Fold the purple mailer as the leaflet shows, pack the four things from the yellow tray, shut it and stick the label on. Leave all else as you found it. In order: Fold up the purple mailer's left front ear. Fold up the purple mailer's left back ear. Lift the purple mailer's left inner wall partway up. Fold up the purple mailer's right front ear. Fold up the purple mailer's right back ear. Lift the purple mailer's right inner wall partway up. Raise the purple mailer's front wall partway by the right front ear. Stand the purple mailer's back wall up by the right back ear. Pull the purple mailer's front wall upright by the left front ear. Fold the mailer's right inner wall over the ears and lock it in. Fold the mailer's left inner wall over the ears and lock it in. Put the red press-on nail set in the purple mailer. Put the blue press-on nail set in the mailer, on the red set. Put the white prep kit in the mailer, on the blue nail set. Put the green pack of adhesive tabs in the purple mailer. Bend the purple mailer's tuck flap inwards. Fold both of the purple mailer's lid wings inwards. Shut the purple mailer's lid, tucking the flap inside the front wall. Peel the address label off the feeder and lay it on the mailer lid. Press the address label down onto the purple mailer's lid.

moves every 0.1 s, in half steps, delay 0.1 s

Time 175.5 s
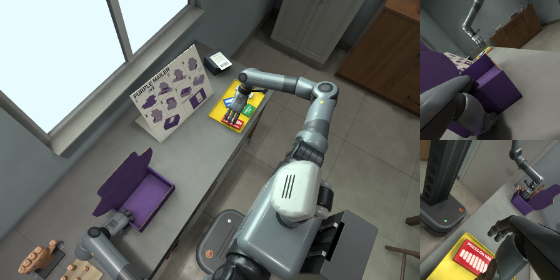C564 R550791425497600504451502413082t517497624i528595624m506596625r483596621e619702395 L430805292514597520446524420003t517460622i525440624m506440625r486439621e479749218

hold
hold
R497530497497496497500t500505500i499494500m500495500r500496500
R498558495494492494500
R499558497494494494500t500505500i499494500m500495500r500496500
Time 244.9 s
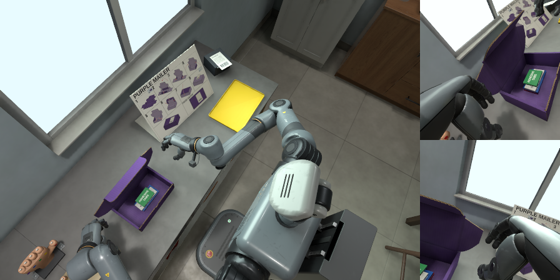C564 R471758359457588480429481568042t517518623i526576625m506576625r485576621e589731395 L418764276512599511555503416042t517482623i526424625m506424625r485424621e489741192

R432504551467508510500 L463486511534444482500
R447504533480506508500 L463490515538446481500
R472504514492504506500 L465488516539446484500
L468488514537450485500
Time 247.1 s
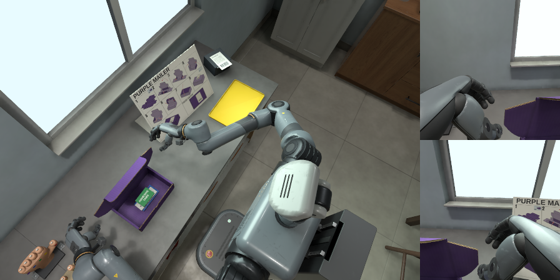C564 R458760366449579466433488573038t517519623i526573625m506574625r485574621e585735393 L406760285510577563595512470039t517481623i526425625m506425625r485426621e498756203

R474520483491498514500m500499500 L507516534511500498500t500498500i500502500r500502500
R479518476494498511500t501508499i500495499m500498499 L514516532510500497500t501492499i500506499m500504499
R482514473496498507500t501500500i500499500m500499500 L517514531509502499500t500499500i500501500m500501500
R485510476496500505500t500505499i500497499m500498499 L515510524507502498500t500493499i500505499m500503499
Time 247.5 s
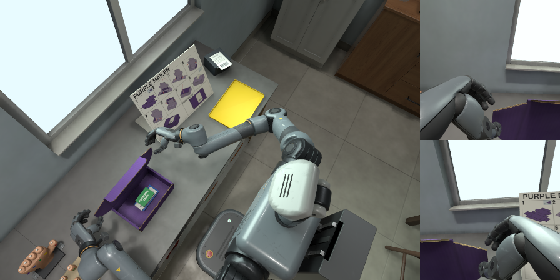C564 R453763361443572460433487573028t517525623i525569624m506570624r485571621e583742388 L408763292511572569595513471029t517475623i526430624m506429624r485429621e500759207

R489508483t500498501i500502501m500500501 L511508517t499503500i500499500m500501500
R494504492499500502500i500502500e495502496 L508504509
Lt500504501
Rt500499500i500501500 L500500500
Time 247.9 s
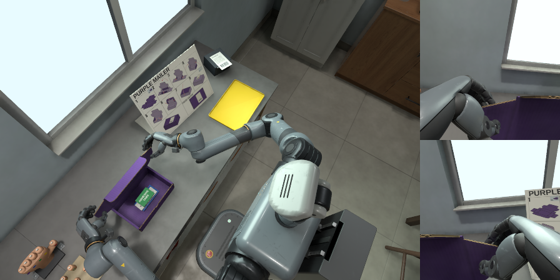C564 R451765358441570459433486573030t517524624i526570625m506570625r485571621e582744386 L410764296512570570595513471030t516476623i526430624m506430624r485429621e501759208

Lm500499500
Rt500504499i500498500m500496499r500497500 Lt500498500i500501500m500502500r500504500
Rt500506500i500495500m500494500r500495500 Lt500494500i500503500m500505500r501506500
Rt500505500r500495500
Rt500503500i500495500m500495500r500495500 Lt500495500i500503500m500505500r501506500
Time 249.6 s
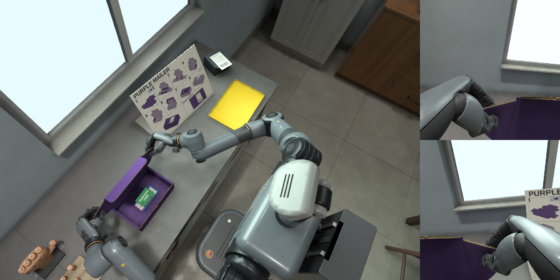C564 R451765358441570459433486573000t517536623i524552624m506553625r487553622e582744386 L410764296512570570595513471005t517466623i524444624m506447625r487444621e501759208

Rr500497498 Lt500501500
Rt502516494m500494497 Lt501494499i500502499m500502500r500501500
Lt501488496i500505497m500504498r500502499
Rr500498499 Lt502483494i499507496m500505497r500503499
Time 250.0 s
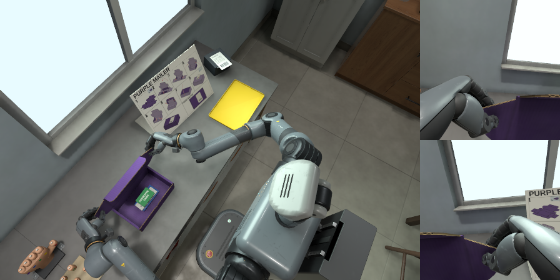C564 R451765358441570459433486573000t517537623i524552624m506552625r487553621e582744386 L410764296512570570595513471001t517465623i524447624m506446624r487444621e501759208

Lm500505497
Lm500506498
Lt502487496i499507497
hold
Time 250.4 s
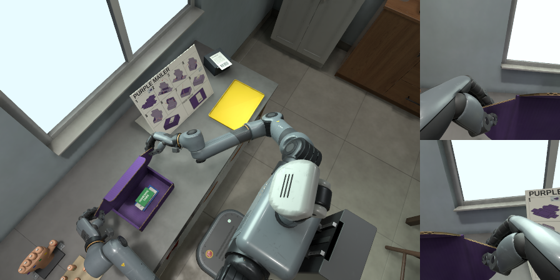C564 R451765358441570459433486573000t517537623i524552624m506552624r487553621e582744386 L410765296512570570595513471000t517462622i524448623m506447624r487445621e501759208

hold
R508500496494514498500 L508498496499486496500
R513498492491528495500 L513498492501472492500
R517498487492530497500 L522498491502470494500
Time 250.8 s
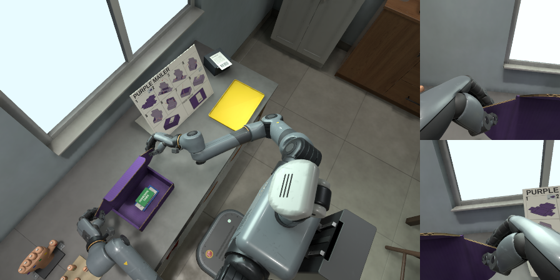C564 R452765357439570463440490580000t517537623i524552624m506553625r487553621e581747383 L411764295507570571597510480000t517463623i524448623m506447625r487445621e505761210

R519500481496528501500 L524498491501472498500
R518502479497526501500e494530468 L527500494503474499500
R515502475497524501500e491524471 L528502499503476497500
R512502472497520501500 L528504503503480497500
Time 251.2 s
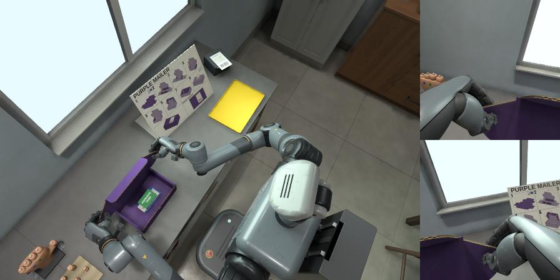C564 R455765354432569474457491590000t517538623i524552624m506553624r487554621e581753377 L416764293494569572600509500000t516462622i524448623m506447625r487444621e516766215

R508504469497516501500 L530504506503486499500
R506504470497514501500 L531504508503488499500
R503504472497512501500 L528504512503488499500e533506515
R499504478 L517504512
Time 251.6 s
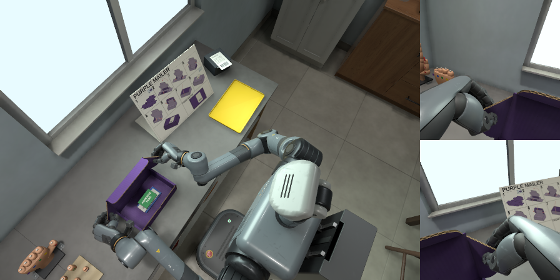C564 R458765349429568482468492595000t517538623i524554624m506552624r487551620e579757371 L421764293486568572599508512000t517462622i524446624m506448624r487446620e525768219

Ri499491496m500496499
Lt501487495i499511496
hold
R498502493500500500500t501513495i499493497m500498499 L506502508500500500500t501488496i499508498
R504502482501506503500t501511496i499494498 L518502508502492501500t500490497i499507498m500503499e521502501
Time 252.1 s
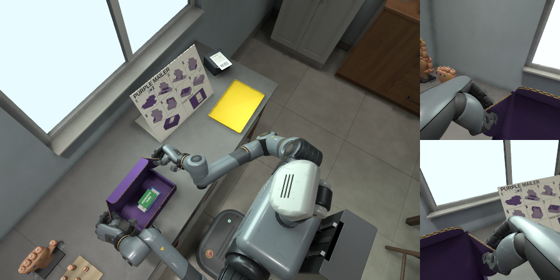C564 R458765349429568483470492595000t518538623i524554624m506551624r487551620e578758370 L422764293485568572599508513000t518462622i524446624m506449624r487446620e526768219

R508502471502512505500t501510497i500495498m500499500 L530502510503484503500t500492497i500506498m500502499e538500500
R505502466502516505500t501509497 L533502513503482503500t500493498e540502512
R497502465501516504500t500508497r500501500 L529502520504484501500t500493498e533504522
R491504465497514501500i499494498 L525504525503486499500t499494498i500506498m500501500e524504523
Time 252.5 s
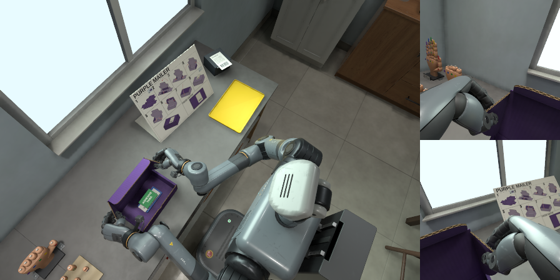C564 R459765344425566492481490598000t519538623i524557625m506551624r487551620e575761363 L427764294475566571596510525000t518463623i524444625m506449624r487446620e534769221

R488504466498510499500t498507498m500499500 L523504527503490499500e518502521
R488504468498506499500m500499500 L521504526503494499500m500499500e511500512
R487506470t497506498m500498499 L517506525501498498500t498494498m500501499e502500501
R489506477499496502500 L510506520t498495498r500499500e497500497
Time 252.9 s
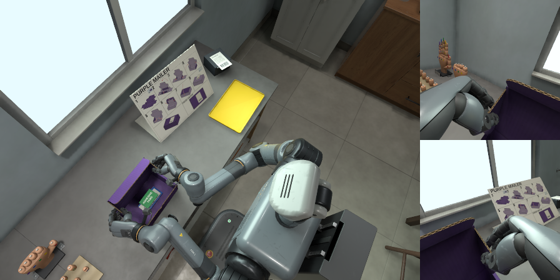C564 R458765340424565499491491599004t520538623i525562626m506554626r487552620e571763358 L430764297468565569593509535004t519463623i525438626m506447625r487446620e537769224

Lt497495498m500502499
hold
R490504486498492499500t496505498 Lm500501500
R492504487r500501500 L506506515
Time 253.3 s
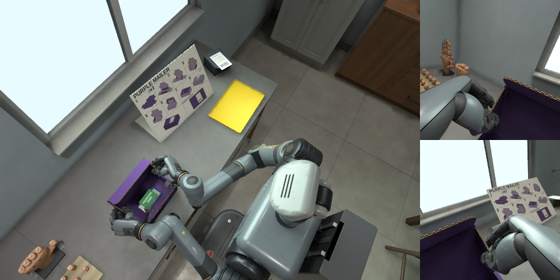C564 R458765339424565501493491599004t520538623i525563626m506554626r487552620e570763357 L431764297467565568593509537005t519464623i525438626m506447624r487446620e537769224

R501508484498490499500 L511510510503510499500e499496478
R511512480498486499500 L519516506503512499500e502492458
R517520476499488502500 L525522502504512501500e507488449
R515524474502490505500 L527528501505510504500e514486448
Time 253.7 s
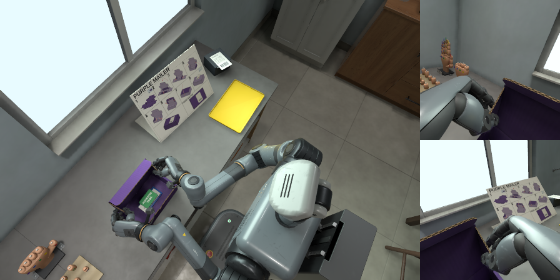C564 R461766338424565499491491599005t518537623i525564626m506554626r487553620e574763358 L433766296468564569593509535006t518465623i525437627m506447625r487446620e539768218

R517530474504492508500 L528534499506508506500e523482451
R519536475503492510500 L526540498506506508500e535482465
R518538479504492508500 L525540496506506508500e535484472
R516538484504492506500 L521542494506506506500e526484473
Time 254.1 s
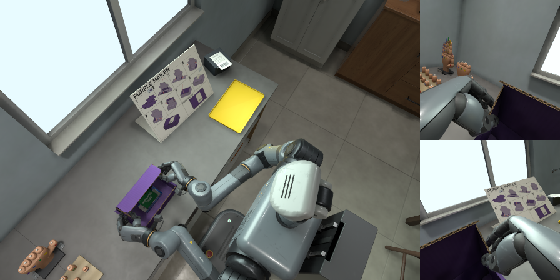C564 R466771335419559500491486599007t517536623i525564626m506554626r487553620e580764358 L438770293464559572593515535007t517465623i525436627m506447625r487446620e547764211

R515536488504494506500 L515540494505506504500
R513534494502494505500 L511536493503506503500e520490490
R509526499503494503500 L504528493503506503500i499514496m500502499e508492488
R507518504 L499520496501504503500e499494485
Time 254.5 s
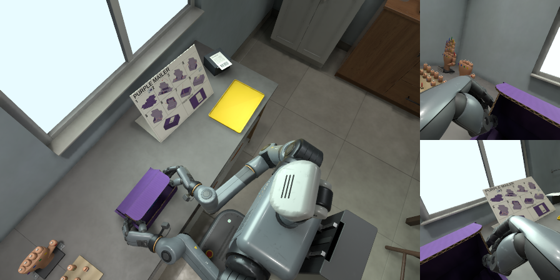C564 R470777334416554502491482598005t515535623i525562626m506554625r487553620e584764360 L440776290462554575592518534006t515465623i525438626m506447625r487446620e553762209

R502512501500496500500 L498514499
R500508500t502508498i499489497m500498499r500501500 L499510502
Lt502493499i499512496
hold
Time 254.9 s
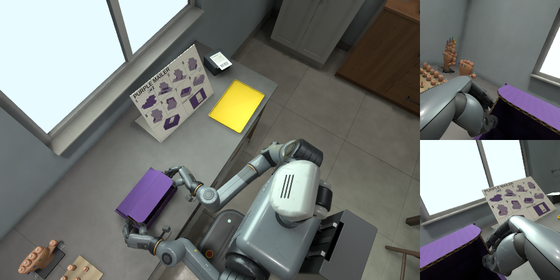C564 R471778334415553501490482598005t516535623i525560626m506553625r487553620e585764360 L440778289462552576592519534005t515465623i525440626m506448625r487446620e552761208

Rt501506499i499492498m500499500
Rt500502499i500497499m500499500
R498504499t499500500i500501500m500501500
Rt499499500i500501500m500502500r500501500 L501506504
Rt500498500i500502500m500503500r500502500
Rt500497500i500502500m500503500r500503500
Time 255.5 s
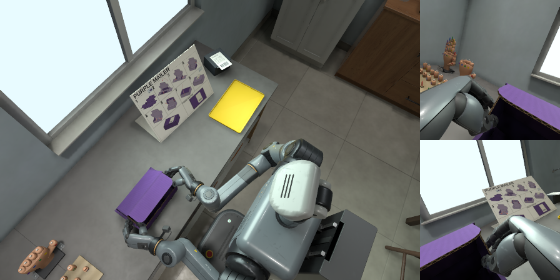C564 R471778334415553501489482598008t516533624i525563626m506554625r487554620e585763361 L440778289462553576592519534005t516465624i525440626m506448624r487446620e552761208

Rt500494500i500505499m500507500r499508500
Rt500489500i501510499m500515500r499509500
R500500500t500485500i501515498m500513499r499514501
Rt500483500i502516499m500515500r499516501
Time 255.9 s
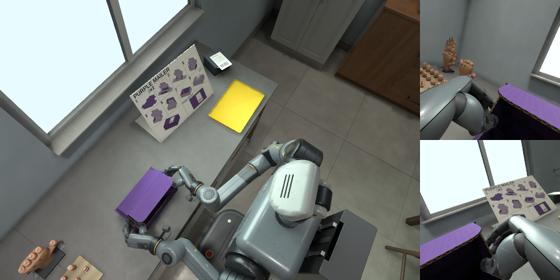C564 R470778334415553500489482598030t516523624i526572625m506567625r486564620e585763361 L440778289462553576592518534004t517465624i525441626m506448624r487446620e552761208

Rt500488500i501510500m500514500
Rt500495500i500504500r499511500
hold
Ri500499500 Lt502493498i499512496m500500501
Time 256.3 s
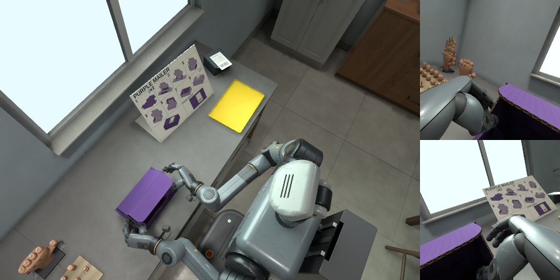C564 R471778334415553500489482598052t516513624i527581625m506580625r485579621e586763361 L440778289462553576592518534004t517465624i525441626m506448624r487446620e552761208

Rr500502500
hold
L499504502500502500500i499511496m500502498
hold
hold
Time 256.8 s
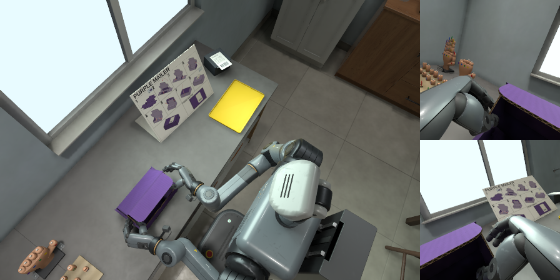C564 R471778334416553500489482598051t516513624i527581625m506581625r484581621e586763361 L440778290462552576592519533003t518465623i524442626m506449624r487446620e552761208

R503500499
R506500496 Lt500493498m500499500
R514500490
R522500486 Lm500501500
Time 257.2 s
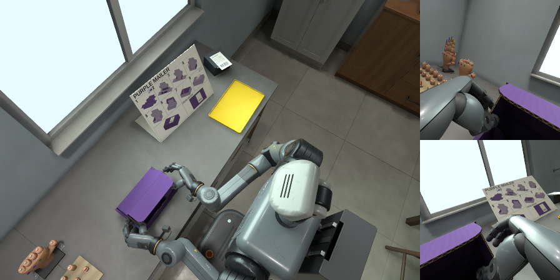C564 R472778333415553500489482598051t516513624i527581625m506581625r484581621e587764360 L440778290462552576592519533003t518465623i524442625m506449623r487446620e552761208

R531500483
R541498486e526498505
R554484522503498497500e545482534
R561464557507494492500e564462560
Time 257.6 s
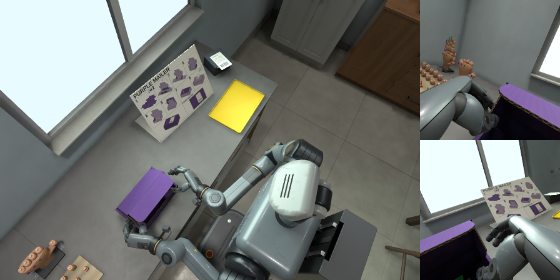C564 R479778331416554500488482598051t516513624i527581625m506581625r484581621e593762363 L440778290462552576592519533003t518465623i524442625m506449624r487446620e552761208

R540430558515482475500e540452569 Lt499493498i499511496
R511398537524472460500e493456565
R488386517529466453500e447466556
R473396497531464451500e410474541
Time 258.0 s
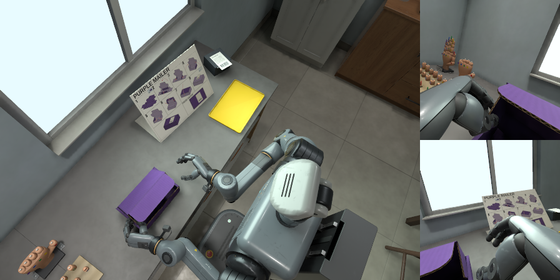C564 R487761342429571497469473591051t516513624i527581625m506581625r484581621e594753377 L440778290462553576592519533002t518465623i524443625m506450624r487446620e552761208

R449428470530466455500e370484515
R426464443527470458500e346488488
R413490426524472462500e345484466
R409504419520474467500e359476454
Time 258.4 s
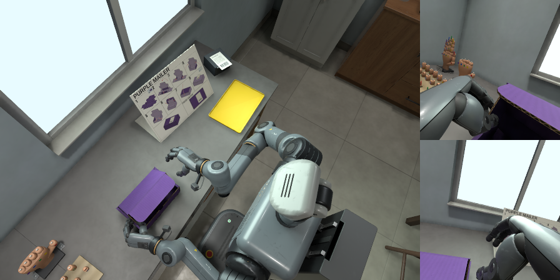C564 R478749336453588499442470576051t516513624i527581625m506581625r484581621e571750378 L440778290462553576592519533002t518465623i524443625m506450624r487446620e552761208

R408510418519476468500e373468446
R410510423519478470500e387462441
R426508437515482475500e415464446 L500502500
R448506455510486484500e444472460
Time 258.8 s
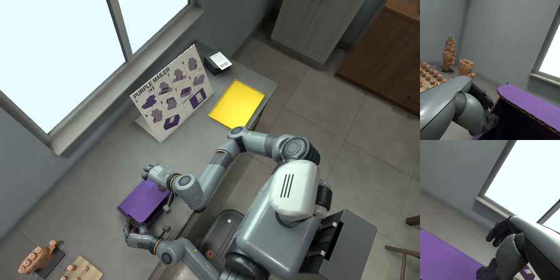C564 R457751316479597509421478557051t516513624i527581625m506581625r484581621e539742363 L440778290462553576592518533002t518465623i524443625m506450624r487446620e552761208

R474504476504492493500
hold
hold
hold
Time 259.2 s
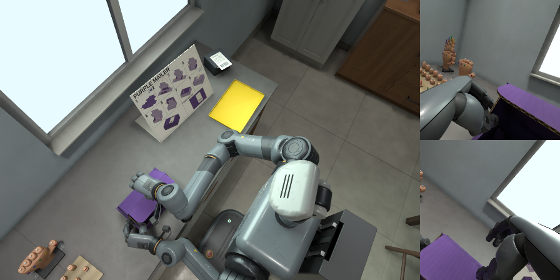C564 R452751312484598511417480552051t516513624i527581625m506581625r484581621e535740360 L440778290462553576593518533002t518465623i524443625m506450624r487446620e552761208

hold
hold
R503508499500504500500t500494500i500505500m500505500r500505500
R507514498500508500500t500492500i501508500m500508500r499508500
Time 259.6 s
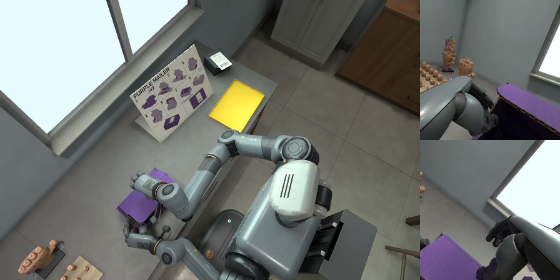C564 R453752312483598511418480554053t516512624i527582625m506582625r484582621e535740360 L440778290462553576593518533002t518465623i524443625m506450624r487446620e552761208

R510516497500508500500
R510516497501508503500
R510516497501508503500i500501500
R510516495500508500500
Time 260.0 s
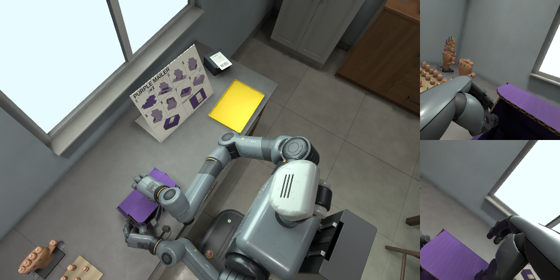C564 R455756311483598513422479558066t516506624i527589625m506589625r484589621e536742359 L440778290462553576593518533002t518465623i524443625m506450624r487446620e552761208

R508510496
R503504499
Rt501498500
hold
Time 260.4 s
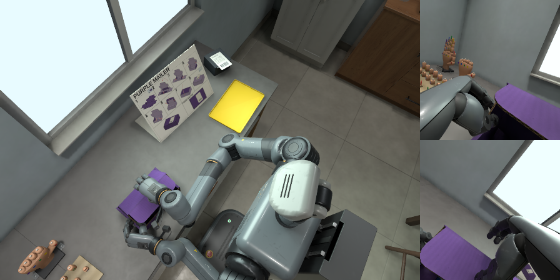C564 R456757311484598513423479560067t517505624i527589625m506589625r484589621e537743358 L440778290462553576593518533002t518465623i524443625m506450624r487446620e552761208

Lt499495499i499507498
Lt500498500i500503499
Lt500501500i500499500m500499500
Lt500501500i500499500m500498500r500498500
Rt500499499 Lt500502500i500498500m500497500r500497500
Lt500502500i500498500m500497500r500496500
Lt500506499i501494499m500492500r499494500
Lt500511500i501489499m500487500r499490500
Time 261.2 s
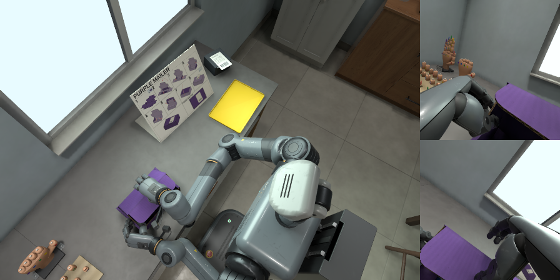C564 R456757311484598513423479560068t517504623i527589625m506589625r484589621e537743358 L440778290463553576593518533008t517468624i525440625m506447624r486442620e552761208

Lt500515500i501485500m500483501r499484501
Lt499518500i502484500m500481501r498481501
Rt500500501 Lt499516500i501486500m500481501
Lt500509500r499489500
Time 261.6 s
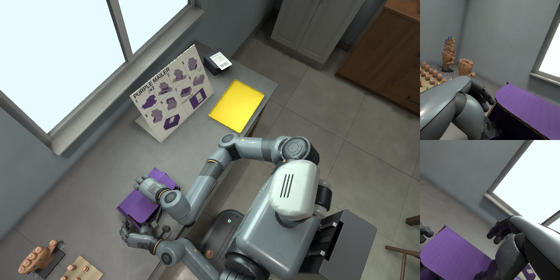C564 R456757311484598513423479560068t517504623i527589625m506589625r484589621e537743358 L440778290463553576593518533043t517485624i526423625m506427625r485424621e552761208

Lt500503500
hold
hold
hold
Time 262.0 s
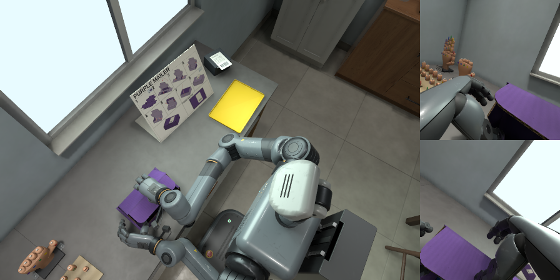C564 R456757311484598513423479560067t517505624i527589625m506589625r484589621e537743358 L440778290463553576593518533057t517490624i527417625m506417625r484416621e552761208

Rt499500500
hold
L501500498
L503500497
L506500496
L513500492
L522498484
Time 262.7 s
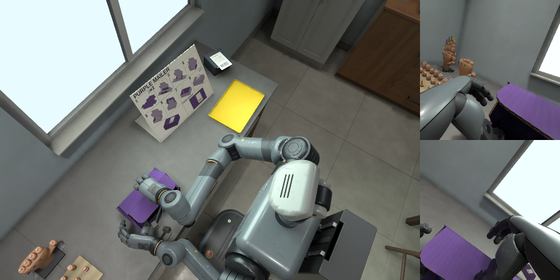C564 R456757311484598513423479560067t517505624i527589625m506589625r484589621e537743358 L442779288463553576593518533057t517490624i527417625m506417625r484416621e554760207

L527498475e530480481
L524498466500502500500e525476470
Rt500500499 L490490444499508504500e487472439
L450482430495516509500e438468409
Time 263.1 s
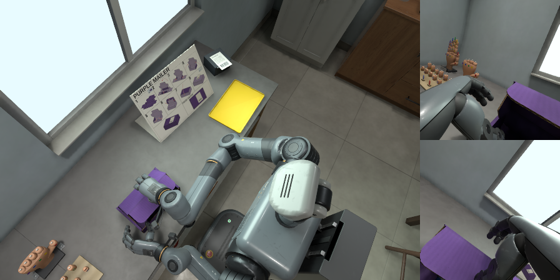C564 R456757311484598513423479560067t517505624i527589625m506589625r484589621e536743358 L445777280464553577593520531057t517490624i527417625m506417625r484416621e557755200

L429476459490534518500
L425472498487550525500
L429470522483558530500
L434472532483558530500
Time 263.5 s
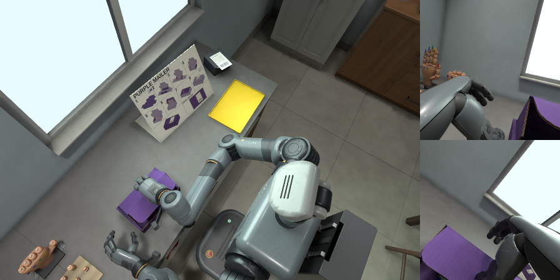C564 R456757311484598513423479560068t516504623i527589625m506589625r484589621e537743358 L430772277481555581593537496057t517490624i527417625m506417625r484416621e530748182

L435472535483558530500
Rt500501501 L437474536483558530500
L448482541481558530500e377468526
L462490548481558530500
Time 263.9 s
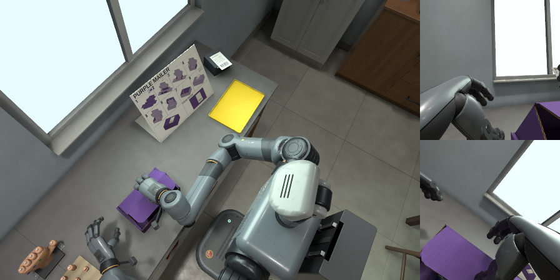C564 R456757311484598513423479560067t516505623i527589625m506589625r484589621e537743358 L418767285503564577570553453057t517490624i527417625m506417625r484416621e501740183

L481502561483558530500
L498512573483558530500
Rt501500500 L510520582481558530500
L516524584481558530500
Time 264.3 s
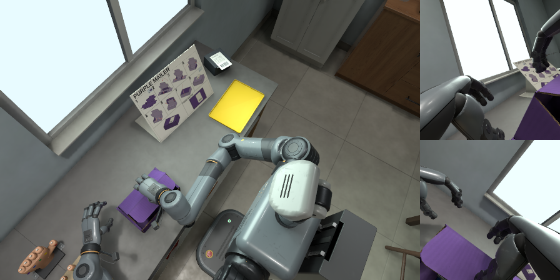C564 R456757311484598513423479560067t517505624i527589625m506589625r484589621e537743358 L417770300518576563529557423057t517490624i527417625m506417625r484416621e480736197

L518524584483558530500
L517524586483558530500
L519524587483558532500
L520528583483556530500
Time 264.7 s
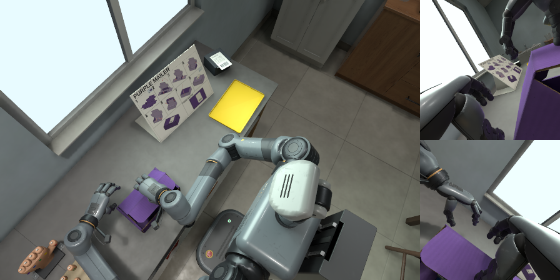C564 R456757311484598513423479560067t517505624i527589625m506589625r484589621e537743358 L421776317523587543480548414057t517490624i527417625m506417625r484416621e466733220

L522550571485550526500
L522572554487540521500
L516572527492522512500
L509558503498506506500
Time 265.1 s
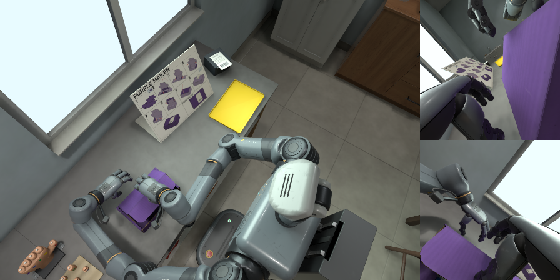C564 R456757311484598513423479560068t518504624i527589625m506589625r484589621e537743358 L425790328520594529449535421057t517490624i527417625m506417625r484416621e463732242

L504534495
Rt499501500 L501512496
hold
hold
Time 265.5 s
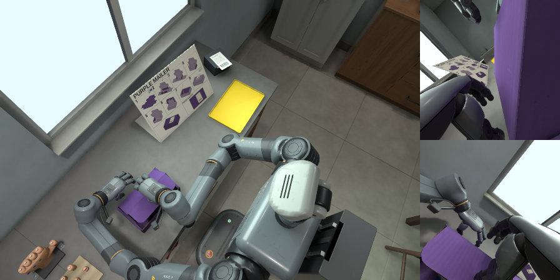C564 R456757311484598513423479560067t517505624i527589625m506589625r484589621e537743358 L426794328519594529449534421057t517490624i527417625m506417625r484416621e464734243

R499508502500502500500 L506502494
R499518502 L513506486
R502530501 L515508482
R505538498 L512506483
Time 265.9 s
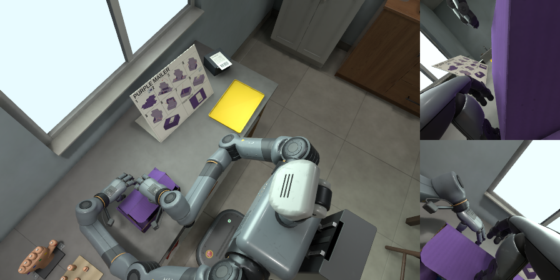C564 R456760311484598513423479561067t517505624i527589625m506589625r484589621e538744358 L428795325518594529449534421057t517490624i527417625m506417625r484416621e464735238

R505544498 L508504490
R502544501e511506506
R496544505
R491538508
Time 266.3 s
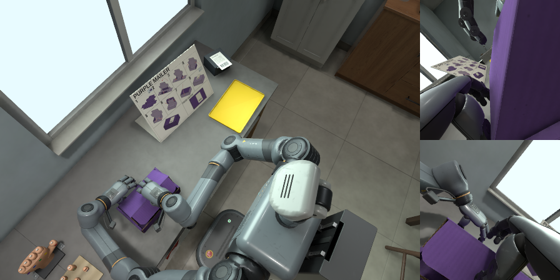C564 R456769311484598513423480561068t517504624i527589625m506589625r484589621e540746358 L429796324518594529449534421057t517490624i527417625m506417625r484416621e465735237

R491534508
R490532509
R490530511
R490526511t501505500
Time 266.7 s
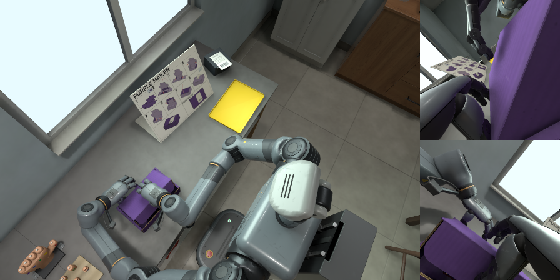C564 R454776312484598512423480560071t516501623i527589625m506589625r484589621e541747358 L429796324519594529449534421057t516490623i527417625m506417625r484416621e465735237

R493518508 Lt501500500
Rt501507501 Li500499500
Rt501507501
Rt501507501
